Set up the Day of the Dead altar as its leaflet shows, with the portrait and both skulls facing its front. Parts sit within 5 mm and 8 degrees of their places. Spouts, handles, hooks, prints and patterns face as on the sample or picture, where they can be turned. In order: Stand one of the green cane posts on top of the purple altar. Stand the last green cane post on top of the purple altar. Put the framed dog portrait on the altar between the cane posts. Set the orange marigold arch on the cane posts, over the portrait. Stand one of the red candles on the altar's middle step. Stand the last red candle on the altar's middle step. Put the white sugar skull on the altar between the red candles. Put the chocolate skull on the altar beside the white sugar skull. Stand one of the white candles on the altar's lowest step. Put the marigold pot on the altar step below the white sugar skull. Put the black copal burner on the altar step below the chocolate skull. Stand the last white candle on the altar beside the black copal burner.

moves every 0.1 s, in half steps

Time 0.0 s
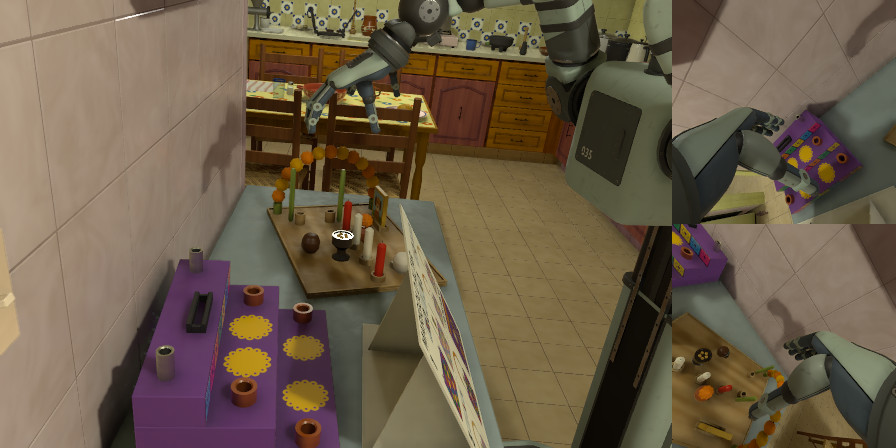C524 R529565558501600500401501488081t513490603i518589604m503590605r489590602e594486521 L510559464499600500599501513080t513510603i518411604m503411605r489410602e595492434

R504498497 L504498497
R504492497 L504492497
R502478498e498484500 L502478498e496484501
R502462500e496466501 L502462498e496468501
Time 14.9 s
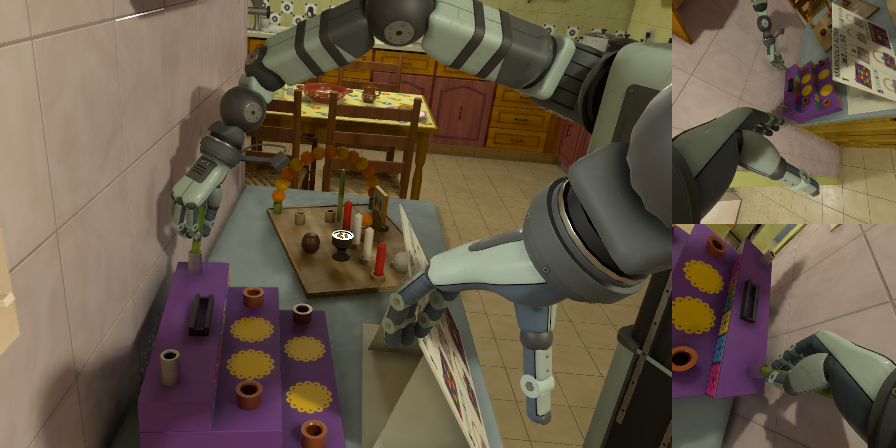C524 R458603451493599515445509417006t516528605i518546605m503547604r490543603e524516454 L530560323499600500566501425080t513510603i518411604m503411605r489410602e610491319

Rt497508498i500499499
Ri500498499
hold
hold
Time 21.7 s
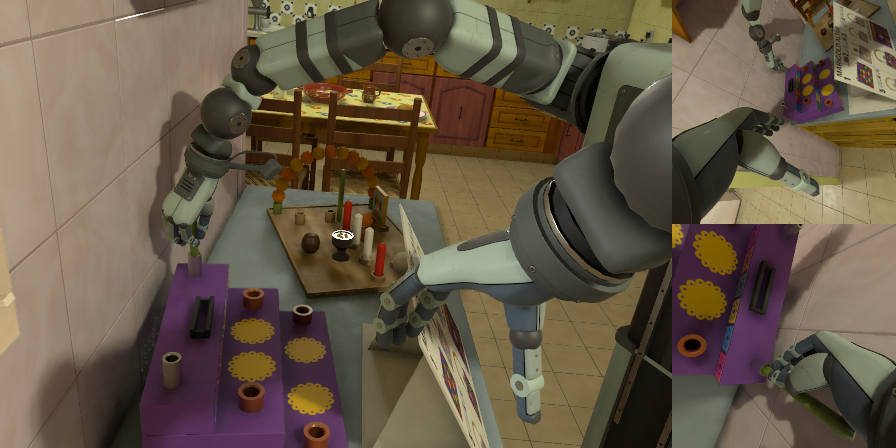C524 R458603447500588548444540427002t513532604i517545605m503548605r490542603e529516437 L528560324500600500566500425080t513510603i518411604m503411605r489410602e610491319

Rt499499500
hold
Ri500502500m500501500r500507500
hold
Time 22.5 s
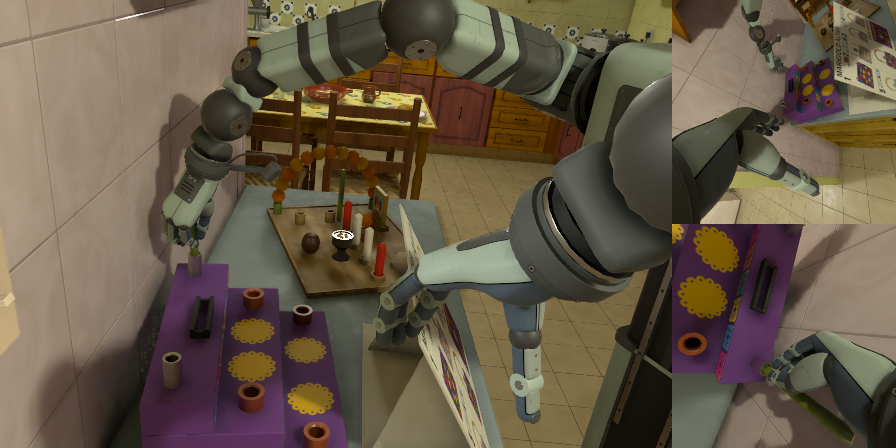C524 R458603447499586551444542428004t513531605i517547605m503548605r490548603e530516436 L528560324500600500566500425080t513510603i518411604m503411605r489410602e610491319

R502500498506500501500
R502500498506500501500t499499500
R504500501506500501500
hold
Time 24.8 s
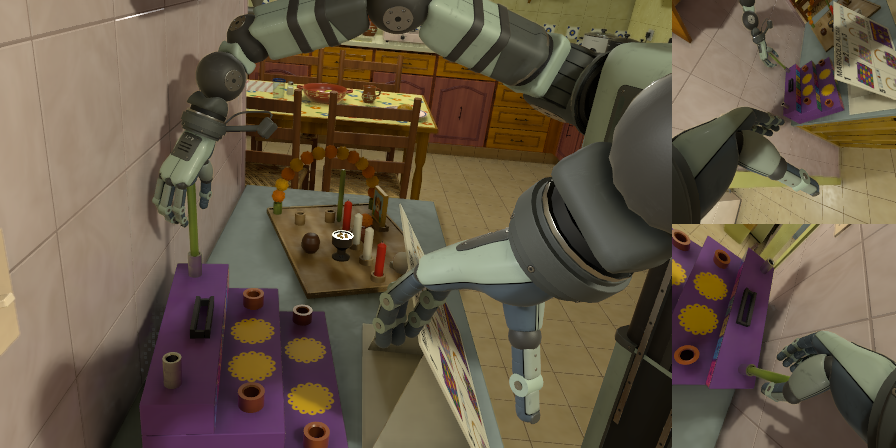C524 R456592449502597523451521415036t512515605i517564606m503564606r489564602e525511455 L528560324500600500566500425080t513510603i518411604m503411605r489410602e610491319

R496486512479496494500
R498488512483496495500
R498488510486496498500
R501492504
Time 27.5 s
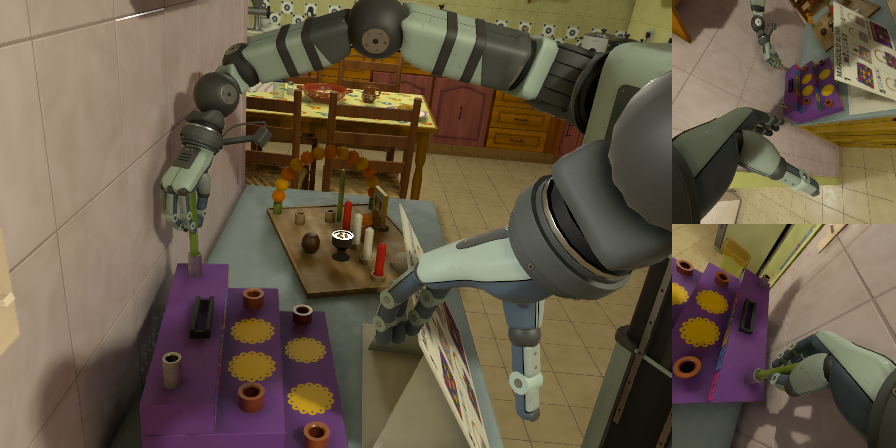C524 R457599450508600504455507411006t512529604i517547605m503548604r489544602e521522470 L528560324500600500566500425080t513510603i518411604m503411605r489410602e610491319

R507500495507500505500
R505500495507500505500
R505500497505500505500
R504506499
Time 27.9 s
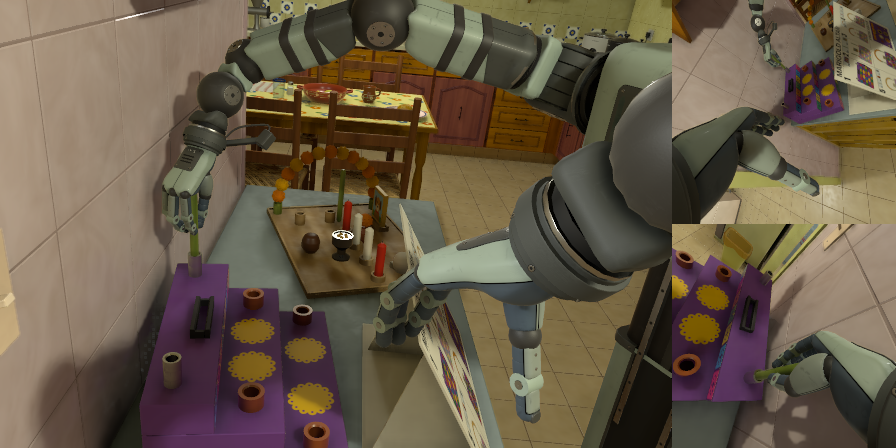C524 R457599449505600508455510411006t512529604i517547605m503548604r489544602e522518465 L528560324500600500566500425080t513510603i518411604m503411605r489410602e610491319

R502514500
R502518502
R502522502
R502522502
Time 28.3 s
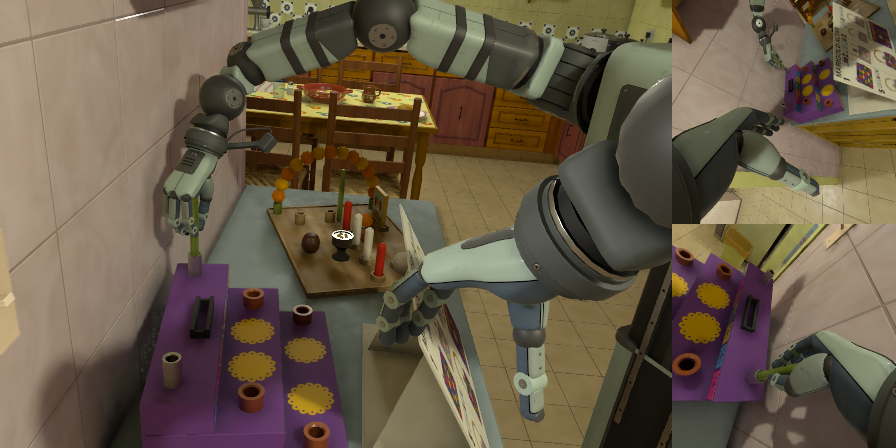C524 R457600449504600508455509411006t512529604i517547605m503548604r489544602e522519464 L529560324500600500566500425080t513510603i518411604m503411605r489410602e610491319

hold
hold
hold
R502514502
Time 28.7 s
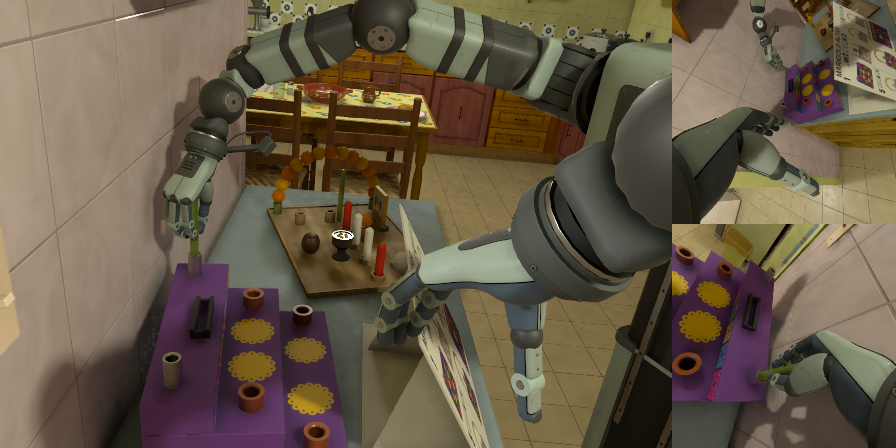C524 R457601449504600509455509411006t512528604i517547605m503548604r489544602e522520464 L528560324500600500566500425080t513510603i518411604m503411605r489410602e610491319

R499520504
R499524504
R500526502
R500526502
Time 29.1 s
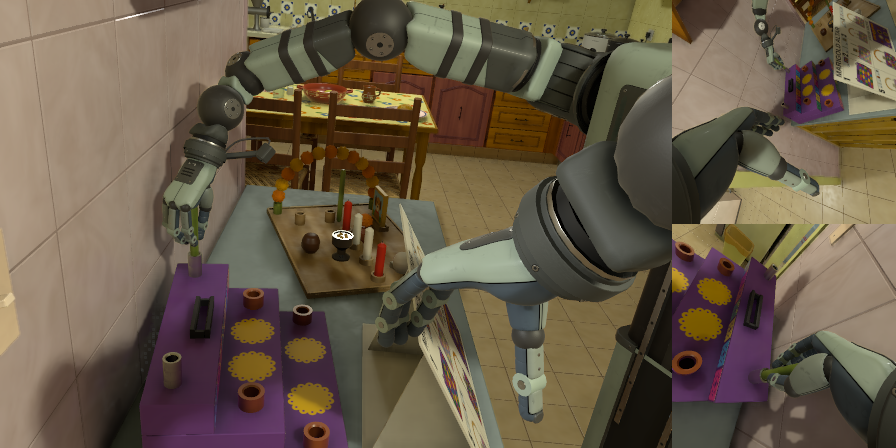C524 R457604449504600509455510411006t512528604i517546605m503548604r489544602e521522465 L528560324500600500566500425080t513510603i518411604m503411605r489410602e610491319

R501524504
R501518504i500496499
hold
hold
R501522504
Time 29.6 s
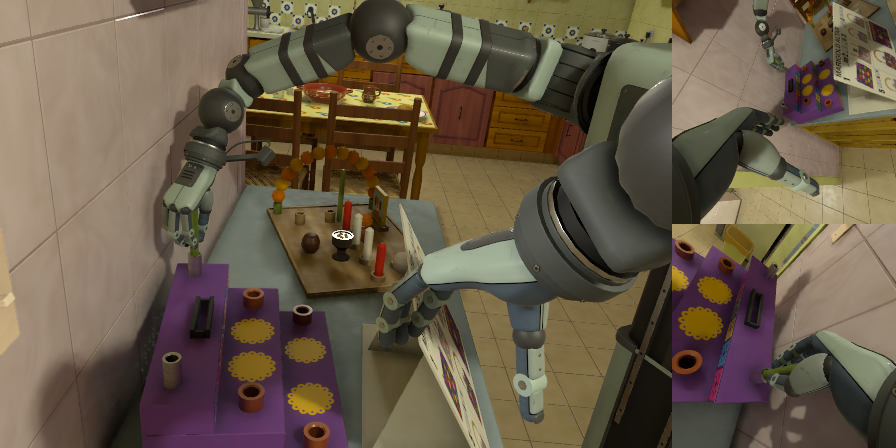C524 R457605449504600509455509411006t513528604i518546605m503547604r489544602e521523465 L529560324500600500566500425080t513510603i518411604m503411605r489410602e610491319

R499526504
R501528504
hold
hold
R499526506t501512497
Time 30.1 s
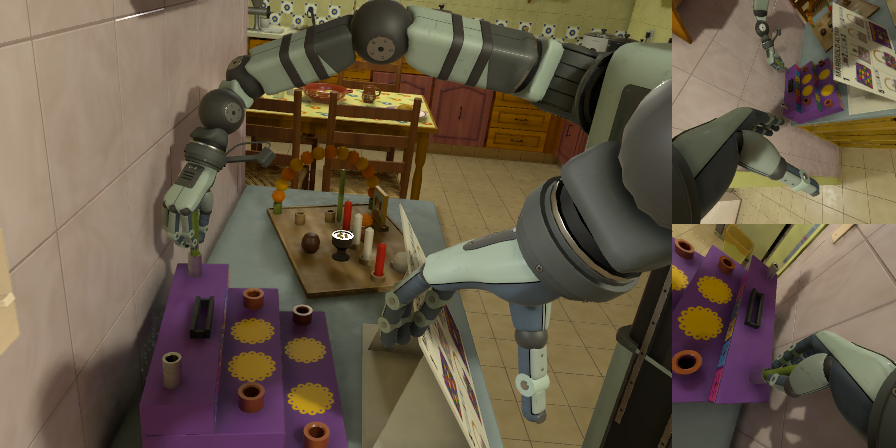C524 R457605449504600509455509411006t513527604i518545605m503547604r489544602e521524465 L529560324500600500566500425080t513510603i518411604m503411605r489410602e610491319

hold
hold
R501518504t500509498i500498499
R503512505t500503499i500499500
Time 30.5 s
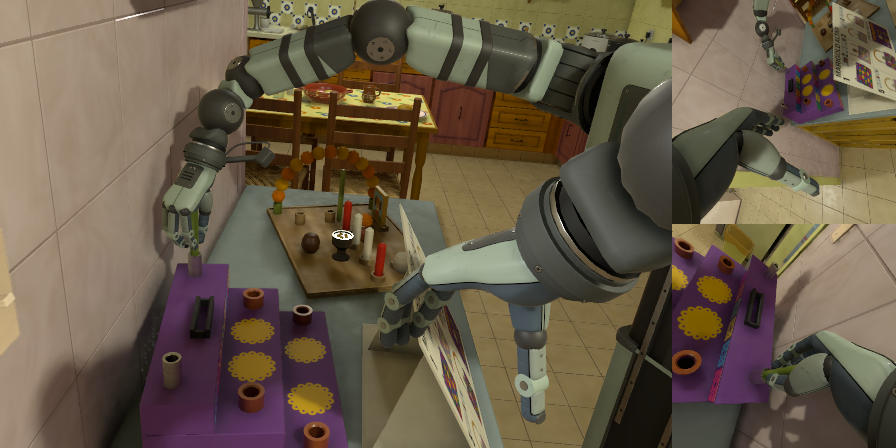C524 R457605449504600509455510411007t513527605i518545605m503547604r489544602e521524465 L529560324500600500566500425080t513510603i518411604m503411605r489410602e610491319

R503506505t500500499i500501500
R504498503t500499500m500501500r500501500
R504484503i500501500m500502500r500502500
R504464503t500499500i500501500
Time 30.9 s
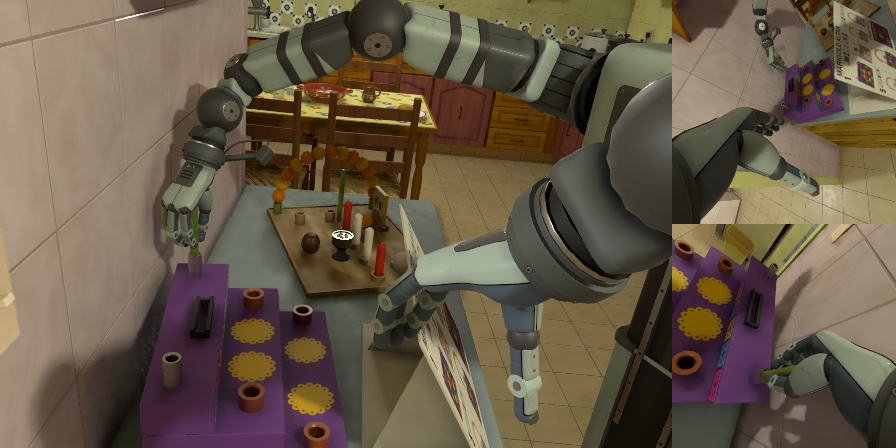C524 R457604449505600509455510411010t513525605i518547605m503548604r489544602e521522464 L528560324500600500566500425080t513510603i518411604m503411605r489410602e610491319

R506434501t500497500i500503500m500504500r500504500
R508414501t500494500i500510500m500507501r500507500
R506410501t500492500i500513500m500511501r500511500
R505420505t500491500i500514501m500512501r500515500
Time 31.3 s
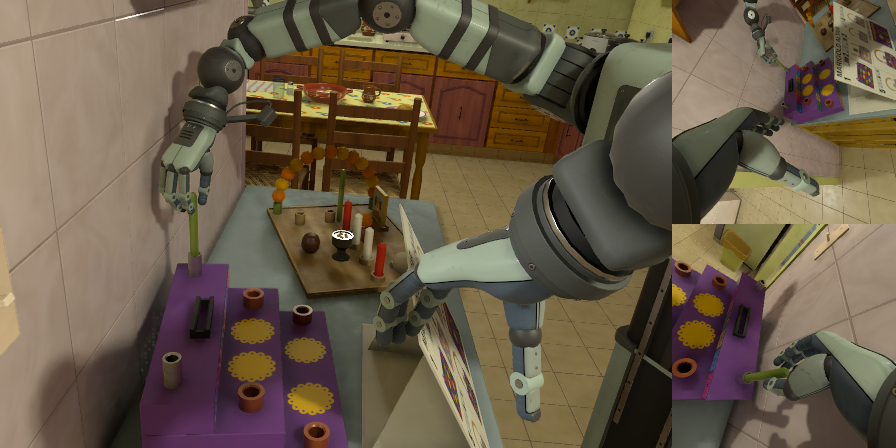C524 R457587449504600508455509411023t513520605i518555605m503555605r489551602e524511465 L528560324500600500566500425080t513510603i518411604m503411605r489410602e611491319

R507442530500506500500t500490499i500513500m500513500r500516500
R513468557500512500500t500491500i500511500m500511500
R519490582500516500500t500494500r500509500
R522504599500518500500
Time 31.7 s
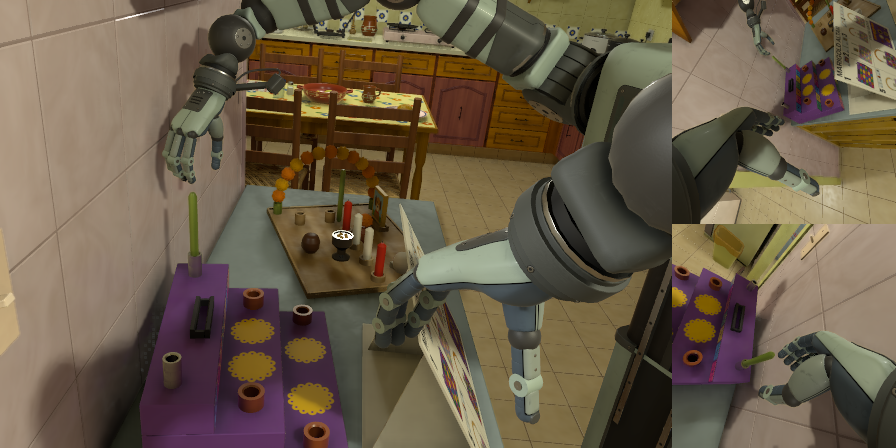C524 R459579460505600508448509415047t513509605i518569605m503569605r489567602e527504469 L528560324500600500566500425080t513510603i518411604m503411605r489410602e610491319

R527512604500520498500i500501500
R527514604500520500500e502502535
R528516600500520500500
R530518598500520500500
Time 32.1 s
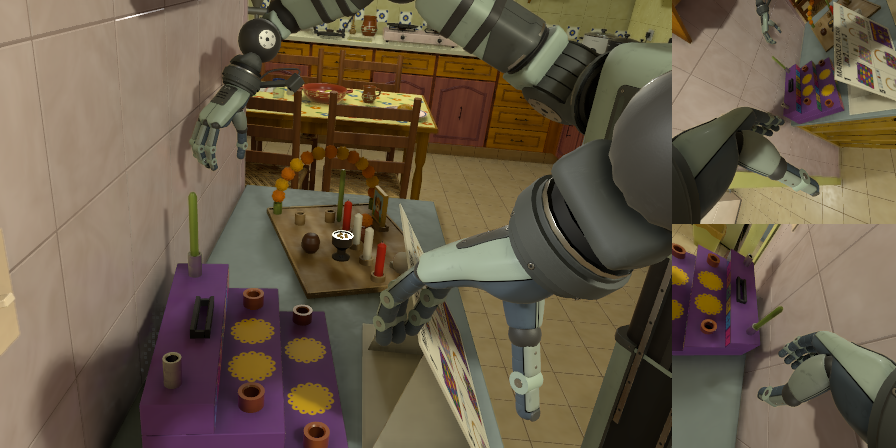C524 R465582483506600507435509424049t513508605i518570605m503570605r489570602e529503478 L528560324500600500566500425080t513510603i518411604m503411605r489410602e610491319

R534520599500522500500
R538522600502522500500
R538520598502520500500
R539520596500520500500
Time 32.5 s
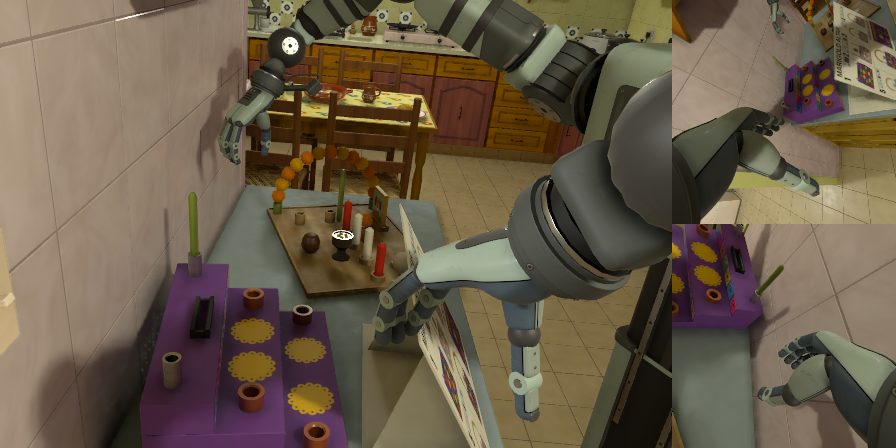C524 R472587505507600507424510436049t513508605i518570605m503570605r489570602e530503488 L528560324500600500566500425080t513510603i518411604m503411605r489410602e610491319

R541524594500520500500
R543524594500520498500
R545524593500520498500
R548524591500520500500
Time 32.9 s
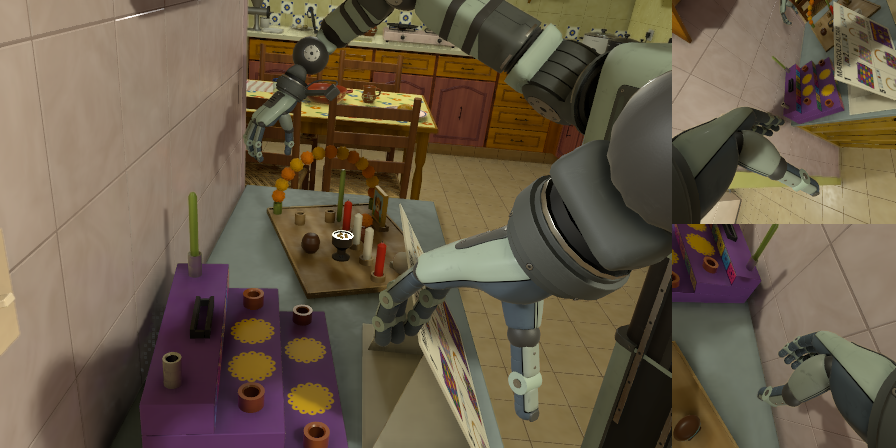C524 R481592527509599505415510449049t513508605i518570605m503570605r489570602e534507500 L528560324500600500566500425080t513510603i518411604m503411605r489410602e610491319

R550524591500522502500
R550526590500522500500
R552526588500520500500
R554526586500520500500
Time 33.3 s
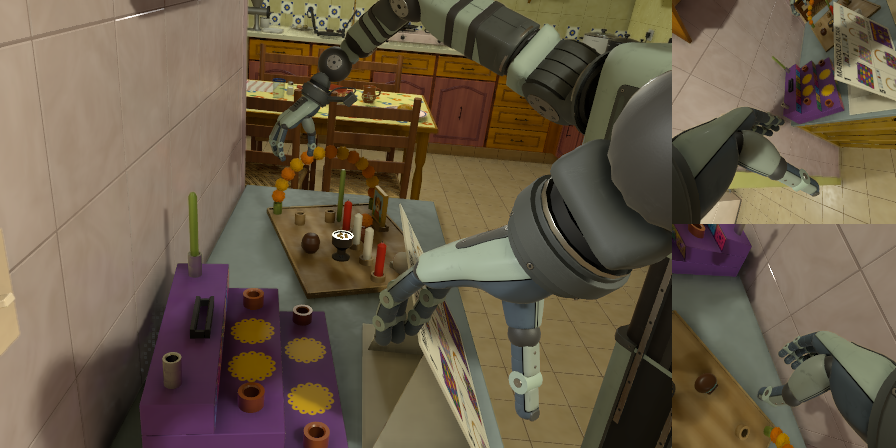C524 R492598547509599503408510463049t513508605i518570605m503570605r489570602e540513513 L528560324500600500566500425080t513510603i518411604m503411605r489410602e610491319

R557526585502520500500
R559528585502520500500
R559528583500520500500
R559528581500520500500
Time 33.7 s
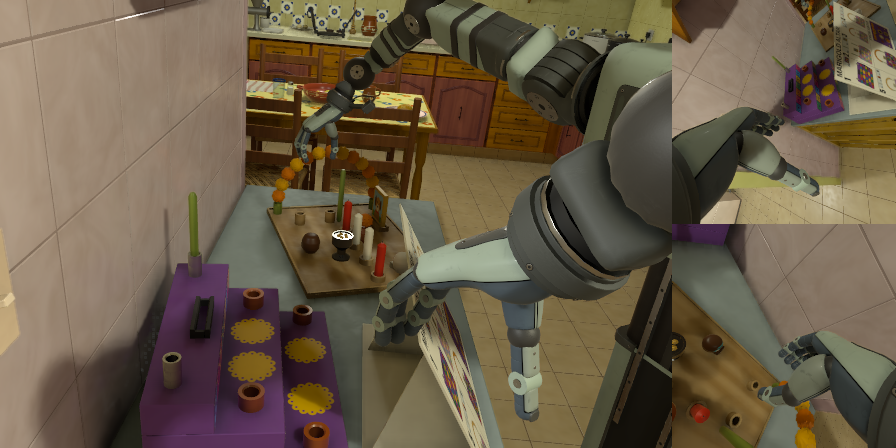C524 R505605566510599502403510478049t513508605i518570605m503570605r489570602e549521525 L528560324500600500566500425080t513510603i518411604m503411605r489410602e610491319

R558528577500520500500
R553528568500518500500
R540524549502512500500
R528518529502506500500
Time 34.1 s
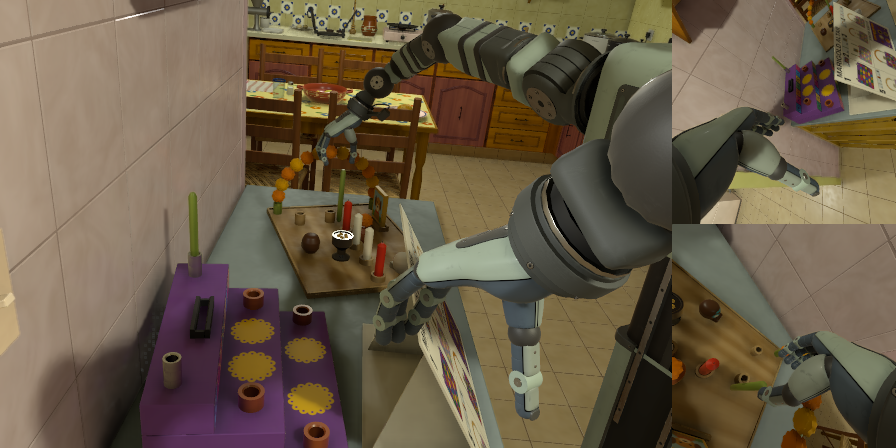C524 R516611580511599501401511490049t513508605i518570605m503570605r489570602e559532534 L528560324500600500566500425080t513510603i518411604m503411605r489410602e610491319

R514508513
hold
hold
hold
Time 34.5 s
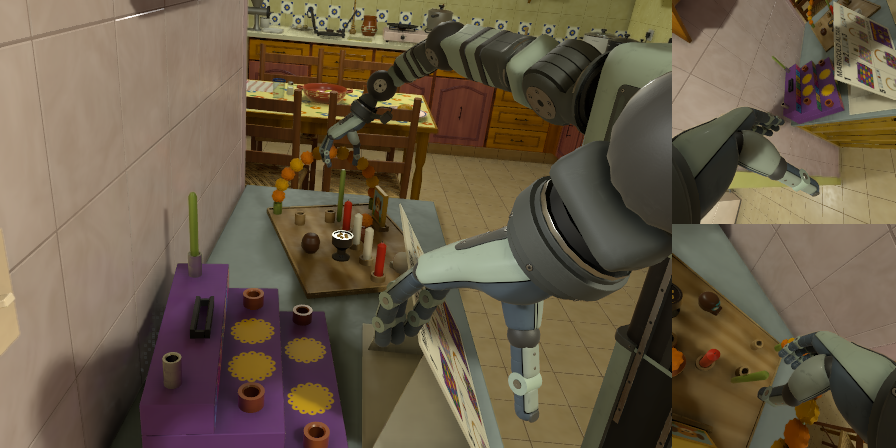C524 R517613582511599501401511491049t513508605i518570605m503570605r489570602e561535535 L528560324500600500566500425080t513510603i518411604m503411605r489410602e610491319

R504498499500502502500
hold
R504504499500500500500t500503500i500496500m500497500r500496500
R505514497t500505500i500495500m500495500r500495500
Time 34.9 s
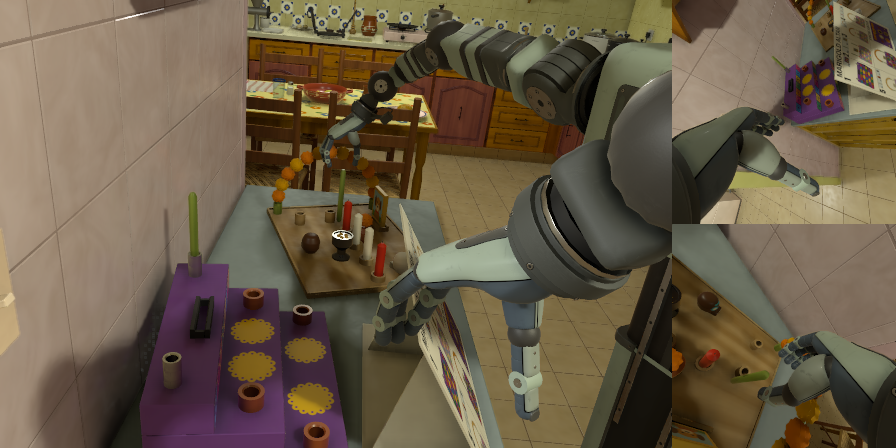C524 R517613582510599501401510492048t513509605i518569605m503569605r489570602e561535535 L528560324500600500566500425080t513510603i518411604m503411605r489410602e610491319

R507528495i500495500r500495500
R507544495t500505500i500495500m500495500r500495500
R505554497t500504500i500495500m500495500r500496500
R505556497t500504500
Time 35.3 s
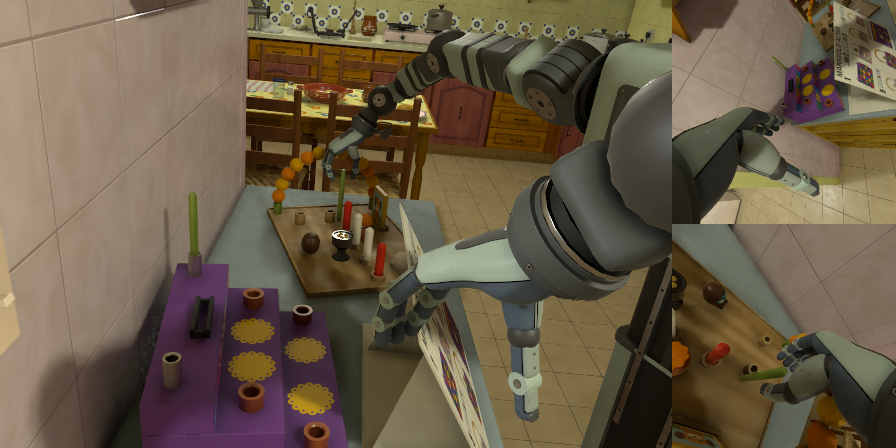C524 R518623581510599501401510492036t513514605i518563605m503563605r489563602e563540535 L528560324500600500566500425080t513510603i518411604m503411605r489410602e610491319

R502546498m500499500
R502534498t500508498i500496499m500498499
R502520498t500501500i500499500m500499500
R502506498i500501500m501500500
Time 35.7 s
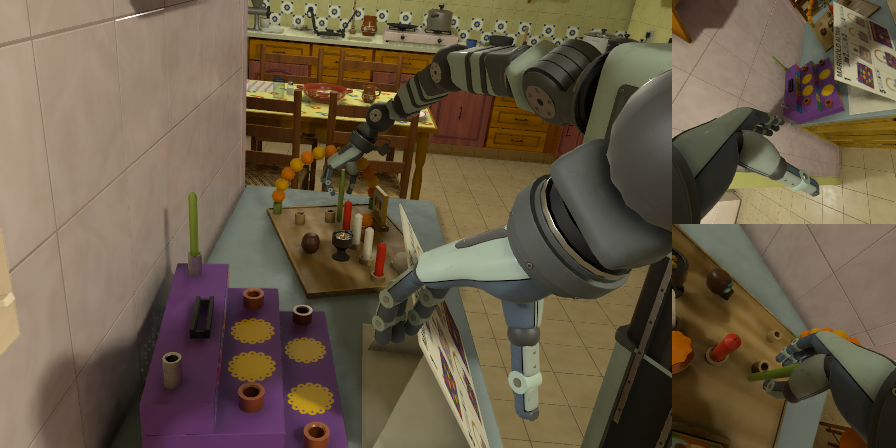C524 R518631581510599501401510491027t513520604i518559605m503560605r489562602e565545536 L528560324500600500566500425080t513510603i518411604m503411605r489410602e610491319

Rm500501501
hold
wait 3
R502496498
hold
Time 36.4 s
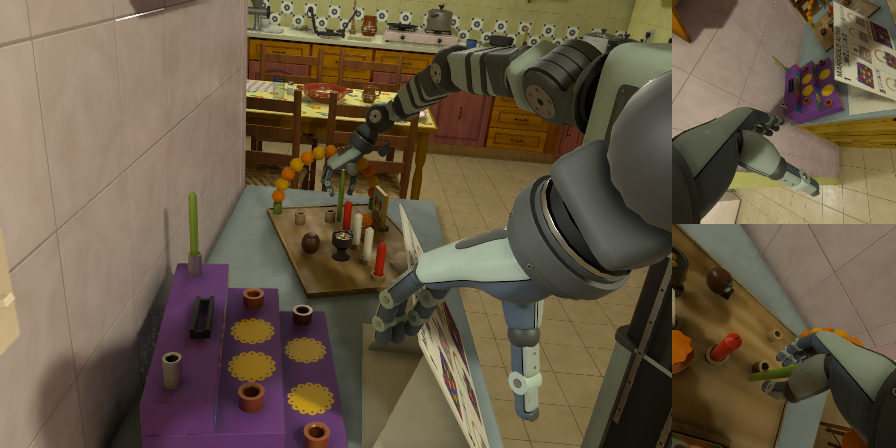C524 R518631581510599501401510491031t513517605i518561605m503561606r489562602e565545536 L528560324500600500566500425080t513510603i518411604m503411605r489410602e610491319

R503496496
hold
hold
R506508501t500503500i500499500m500497500r500498500
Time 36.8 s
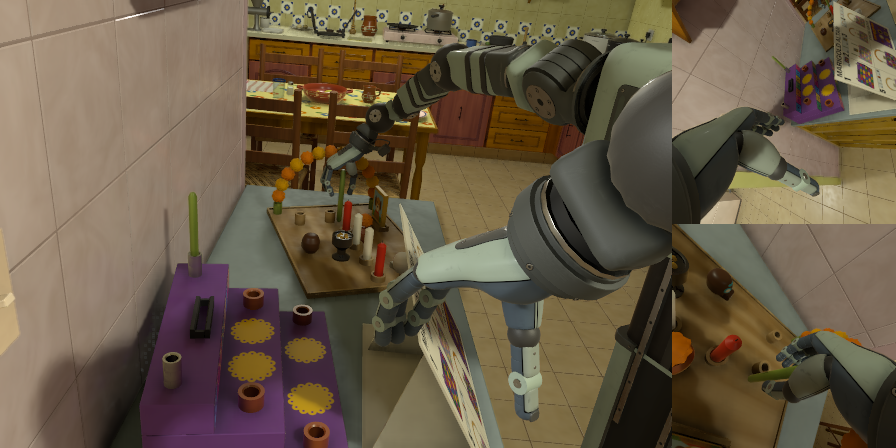C524 R518631581510599501401510491031t513517605i518561605m503561606r489562602e565545536 L528560324500600500566500425080t513510603i518411604m503411605r489410602e610491319

R506516503t500506500i500495500m500494500r500494500
R504520503t500509500i500492500m500491500r500491500
R504518501t500511500i500489500m500492500r500489500
R502508498t500505500i500495500m500494500r500494500
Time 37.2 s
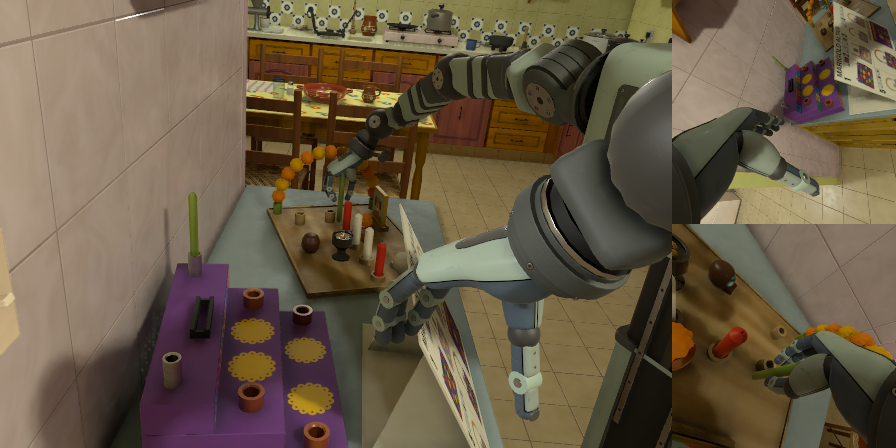C524 R519636582510599501401510491016t513525605i518554605m503553606r489554602e567549536 L528560324500600500566500425080t513510603i518411604m503411605r489410602e610491319

Rt500505500i500495500m500495500r500495500
R502498498t500503499i500499500m500498499r500495500
Rt500508498i500495499m500497499r500498500
Rt501511496i500494498m500496498r500495500
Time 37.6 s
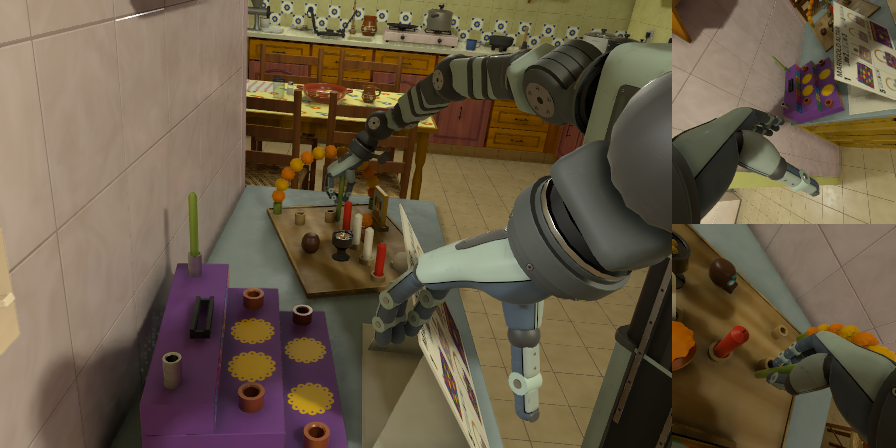C524 R519636581510599501401510491008t513529605i518550605m503550605r489548603e567550536 L528560324500600500566500425080t513510603i518411604m503411605r489410602e610491319

hold
Ri499495498m501495498
Rt500506498i499497499m501496499
R502494498
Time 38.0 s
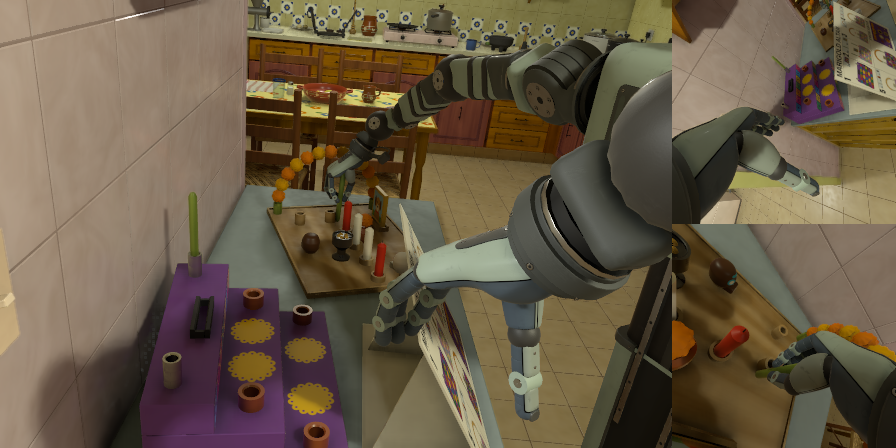C524 R519636581510599501401510491005t514531604i518548605m503549605r489544603e567550536 L528560324500600500566500425080t513510603i518411604m503411605r489410602e610491319

R502480498
R502466498
R503452496
R500444488
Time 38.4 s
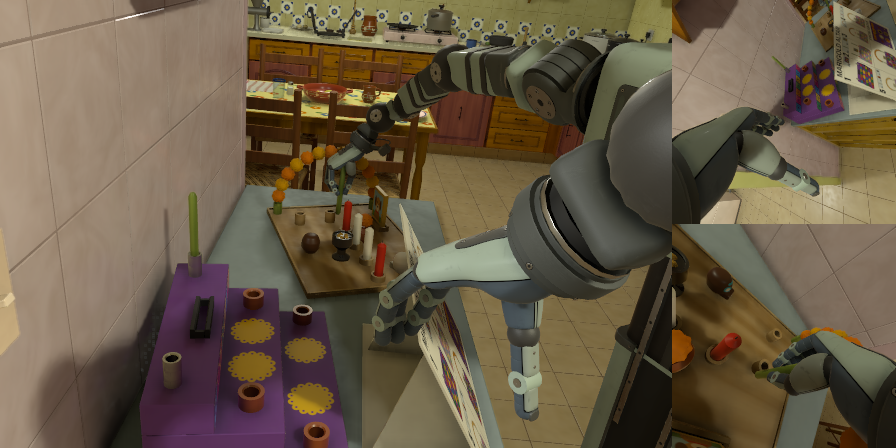C524 R518630581510599501401510491006t514530604i518548605m503549606r489544603e565544536 L528560324500600500566500425080t513510603i518411604m503411605r489410602e610491319

R492448460500498500500
R485454431500496500500
R481458410500494500500
R478462399500492498500e443418444
